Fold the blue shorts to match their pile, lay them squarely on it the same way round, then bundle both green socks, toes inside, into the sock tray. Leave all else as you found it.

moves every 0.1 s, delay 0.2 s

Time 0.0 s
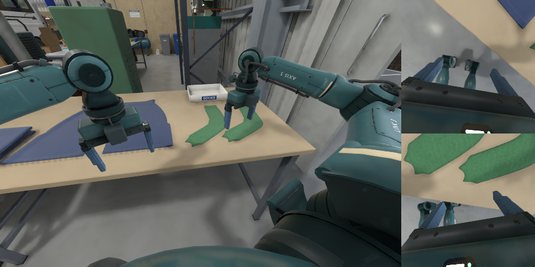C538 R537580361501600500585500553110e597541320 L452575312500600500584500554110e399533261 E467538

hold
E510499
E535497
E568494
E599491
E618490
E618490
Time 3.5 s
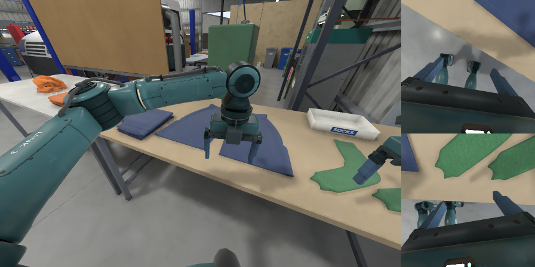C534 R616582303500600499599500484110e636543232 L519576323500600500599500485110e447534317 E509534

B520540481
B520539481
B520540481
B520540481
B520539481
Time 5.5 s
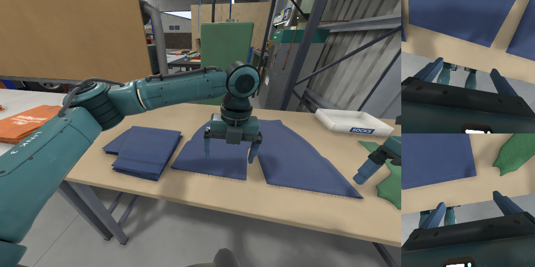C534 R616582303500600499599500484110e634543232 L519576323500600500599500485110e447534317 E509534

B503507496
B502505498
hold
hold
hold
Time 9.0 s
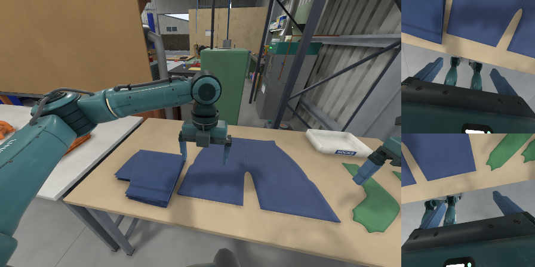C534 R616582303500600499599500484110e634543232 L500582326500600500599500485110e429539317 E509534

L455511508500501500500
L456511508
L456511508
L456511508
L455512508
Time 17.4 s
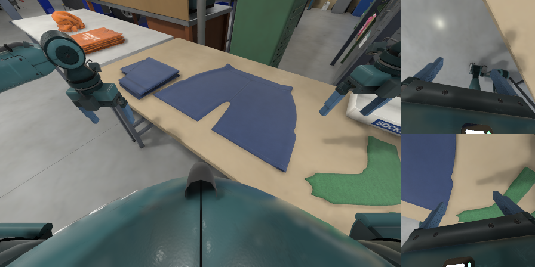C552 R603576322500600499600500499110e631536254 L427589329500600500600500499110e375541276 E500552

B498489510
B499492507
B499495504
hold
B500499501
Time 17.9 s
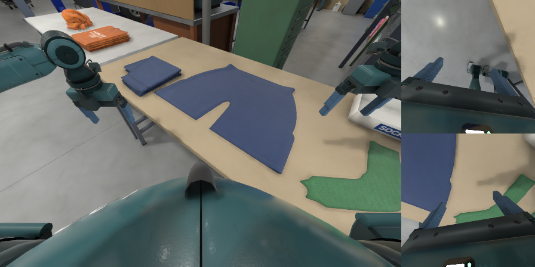C552 R603576322500600499600500499110e631536254 L427589329500600500600500499110e375541275 E500552

B500499501
B500498502
B499497503
B499496504
B499495504
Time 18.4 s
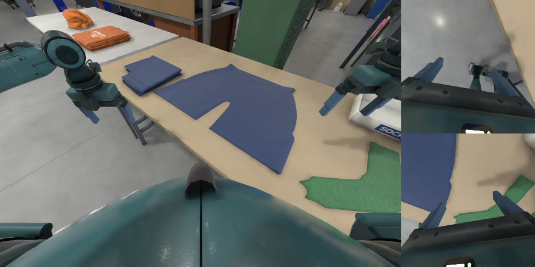C552 R603576322500600499600500499110e631536254 L427589329500600500600500499110e376541275 E500552

B499494505
B499493506
B498493506
B498492507
B498491508
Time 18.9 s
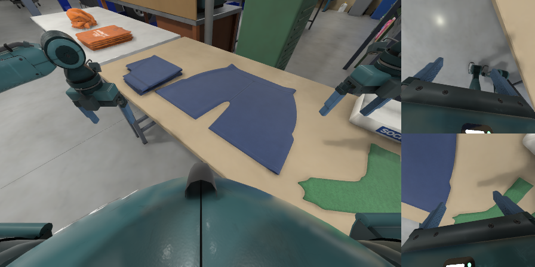C552 R603576322500600499600500499110e631536254 L427589329500600500600500499110e375541275 E500552

B499491508
B498491508
B498490508
B498490509
B498490509
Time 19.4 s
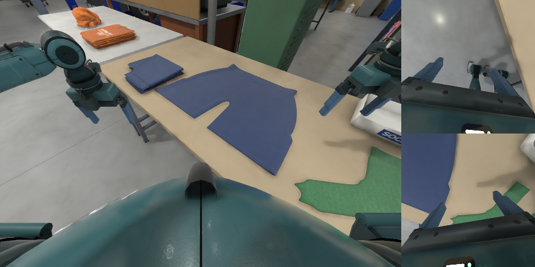C552 R603576322500600499600500499110e631536254 L427589329500600500600500499110e375541275 E500552

B498489510
B498489509
B498489509
B498490509
B498490510
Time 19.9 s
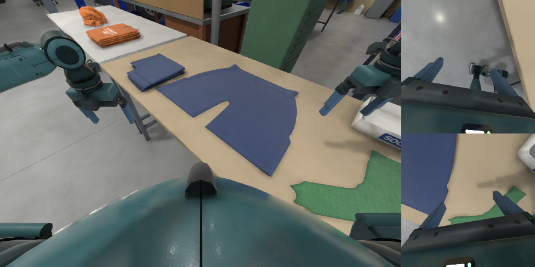C552 R603576322500600499600500499110e631536254 L427589329500600500600500499110e375541275 E500552

B498490509
B498490509
B498490508
B498491508
B498491507
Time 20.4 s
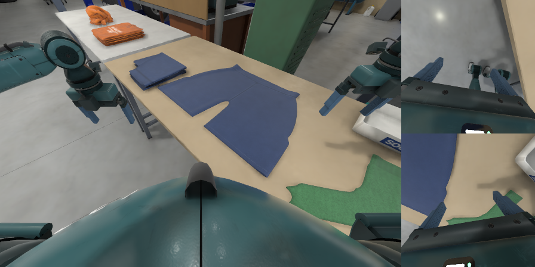C552 R603576322500600499600500499110e631536254 L427589329500600500600500499110e375541275 E500552

B499492507
B499493506
B499494506
B499494505
B499495504
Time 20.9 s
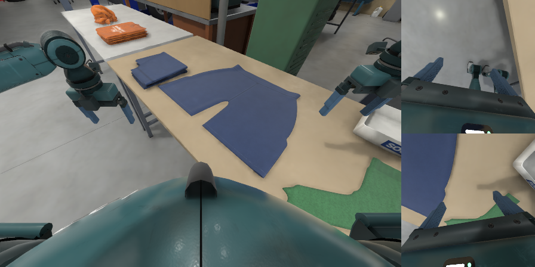C552 R603576322500600499600500499110e631536254 L427589329500600500600500499110e375541275 E500552

B499496503
B499497503
hold
B500499501
hold
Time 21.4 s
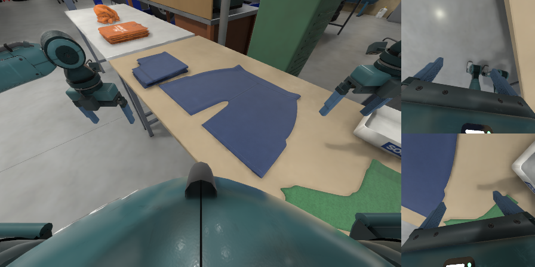C552 R603576322500600499600500499110e631536255 L427589329500600500600500499110e376541275 E500552

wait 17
E499500
E485494
E460483
E434471
E423467
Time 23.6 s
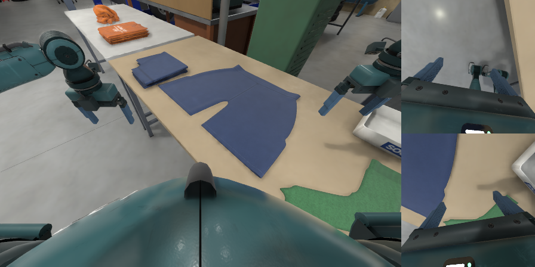C551 R602576323500600499600500500110e631536256 L426589328500600500600500500110e375541273 E499551

E436473
hold
hold
hold
hold
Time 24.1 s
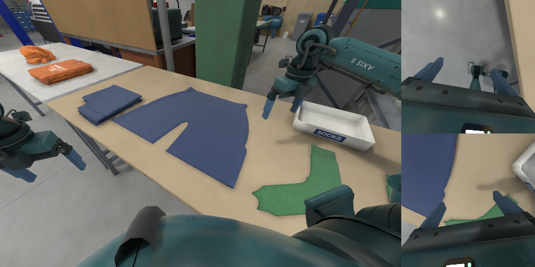C543 R567579349501600499595500532110e616539295 L399592299500600500595500532110e368544231 E481544

hold
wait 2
R497503509502502500496 L518500501500503500496
R495505519503503501492 L537501503500507500492
R494506523504504501500 L545501504500508500500
R494506523504504501495 L545501504500508500495
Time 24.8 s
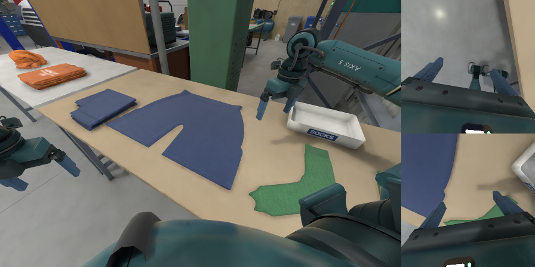C543 R565579352501600501595499533106e614539298 L400592297500600500595500532110e368544230 E480543

R493506523504504501500 L544501503500508500500
R493506523504504500496 L545501503500508500496e511499530
R493506523504504500500 L545501503500508499500e514497532
R494506523505504501496 L544501503500508499496
R494506522504505501500 L544501504500508499500
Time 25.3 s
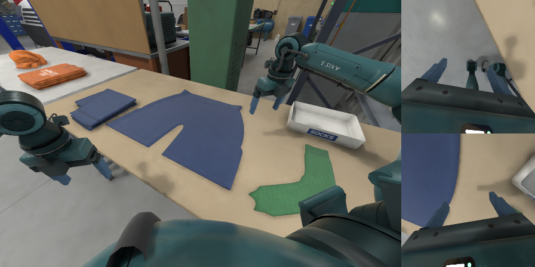C543 R561582364500600507597498526093e610539304 L424593299500600500598500517093e373545245 E480543

R493506523504505501496 L545500504500508500495
R493506523504504501500 L544501503500508500500
R494506522505504500495 L544501503500508500496
R494506522505504500500 L544501503500508499500
R494506522504504501496 L544501504500508499496
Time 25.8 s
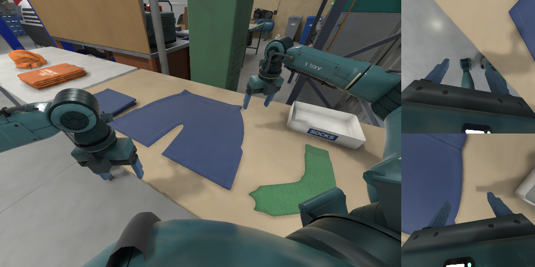C543 R558585376499599514598498518085e604540310 L448593300500600500600500503084e384544263 E480543

R494506523504504501500 L544501504500508499500
R493505523504504501496e487498510 L545501503500508500496e534497527
R494506522504504501500 L544501503500508500500e536496524
R494505522505504501496 L544501504501508500496
R494506522504504500500 L544501504500508499500
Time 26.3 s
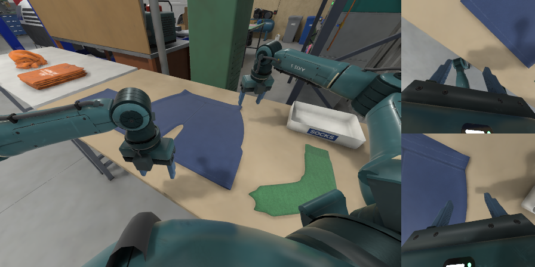C543 R554589390500597523600498509072e596541316 L474594302500600500599500486072e405544281 E480543

R493506523504504500495 L545500503500508499495
R494506523504504501500 L544501503500508500500
R494506522505504501496 L544501503501508500496
R494506522504505501500 L544501503501508500500
R494506522504505500496 L543501503500508499496
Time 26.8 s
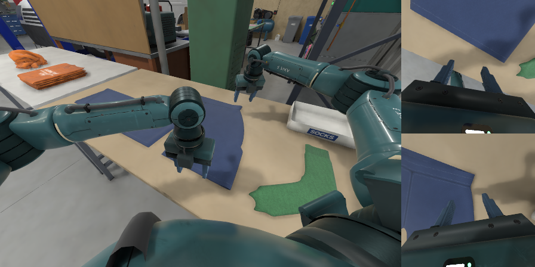C543 R551592402501595530600499502060e588542321 L498595304500600500596500472060e427544290 E480543

R494505523504504500500 L544501504500508499500
R495505521504503501500 L541501503500507499500
R497503513503502501500 L526500501500504500500
L509500501
R499500500
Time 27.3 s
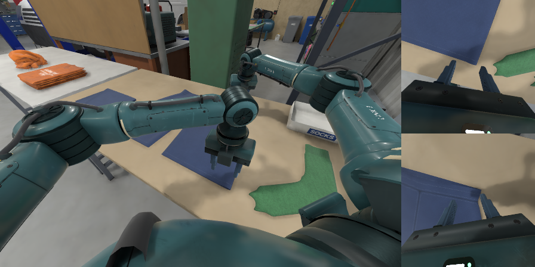C543 R549595413502593536600500495055e579543325 L518595306500600500591500459055e445544291 E480543

hold
R501502500500501500500 L499502500
R502512502500506500500 L496512501501501500500e496503500
R503523504500511500500 L493524502e493509500
R503528505500513500500 L491530503500501499500e491512500
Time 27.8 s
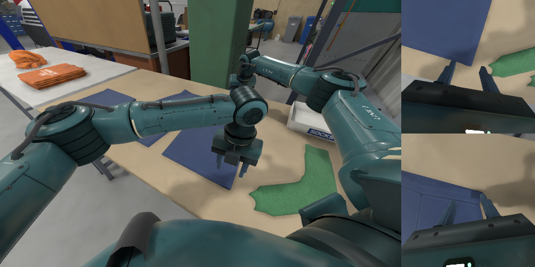C543 R548595414502593537600500494055e578544325 L521595306500600500591500458055e448544291 E480543

R504527504500512499500 L491529502500501499500e490515499
R502518502500508499500 L494519501500501500500e494511499
R500511500500503500500 L498511500e500504500
R500507500 L500506500e501503500
R501505500 L501505500e501502500
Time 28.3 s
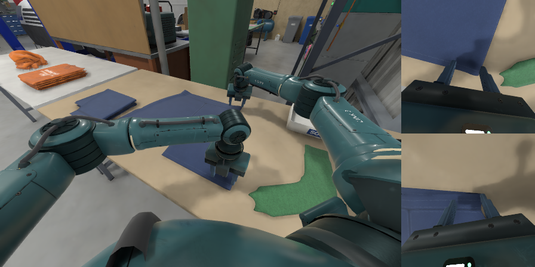C543 R550608416510593536597499475055e573549327 L517609307500600500590500457055e444551291 E480543

R500505500 L500505500
R500506500 L500505500
L500504500
hold
hold
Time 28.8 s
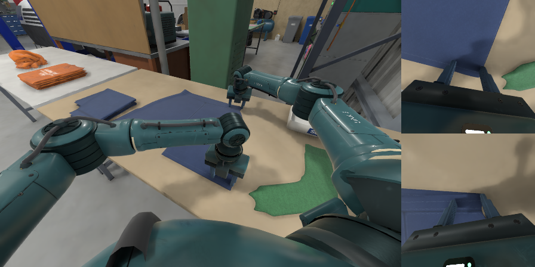C543 R550610416510593536597500474055e573550327 L517611307500600500590500457055e444551291 E480543

R498503500499500500490 L499504501500500499490
R497503501499500500490 L498504501500500499490
R496503501500500500490 L496504502499500499490
R498503501500500500490 L497504501499500500490
R498503501 L497504501
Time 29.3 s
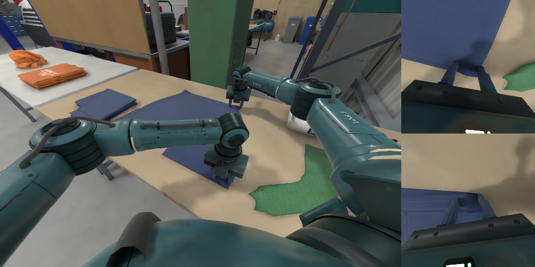C543 R549610416510593536597500474044e572550327 L516611308500600501590501457046e444551291 E480543

R498503501499500499493 L498504501499500499492
R497503501 L497504501
R497503501500500500494 L497504501499500499494
R497503501 L496504502500500500500
R497503501500500500494 L497504501500500500493
